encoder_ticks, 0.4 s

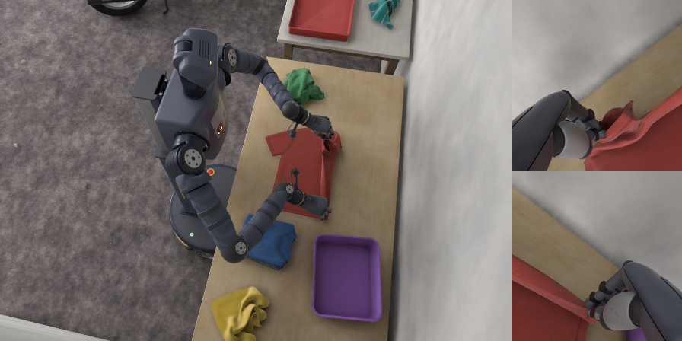R joints 51 42 -86 108 -3 -67 89, 559 -142 831, 33 -1 -94, 94 -1 33, 0, tips 14 42 125, 23 50 126, 5 52 126, -12 47 122, -28 49 110. L joints 19 41 -46 121 -4 -68 59, 519 169 874, 33 0 -94, -94 1 -33, 0, tips 14 -58 116, 22 -45 123, 4 -52 124, -12 -47 122, -28 -49 110. Torso joints 717. Base. Camera 453 -776 2382, -12 44 -89, 98 21 -2
2626,2524,1069,3277,2012,1290,3056,0,14,42,125,23,50,126,5,52,126,-12,47,122,-28,49,110,2266,2510,1530,3430,2003,1270,2717,0,14,-58,116,22,-45,123,4,-52,124,-12,-47,122,-28,-49,110,717,0,0,2048

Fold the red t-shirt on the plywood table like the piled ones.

2570,2526,1056,3283,1866,1281,3123,0,20,78,105,18,29,116,4,41,120,-12,48,122,-28,49,110,2162,2526,1509,3438,1823,1345,2813,0,18,-70,109,19,-33,117,4,-45,120,-12,-47,122,-28,-49,110,717,0,0,2048
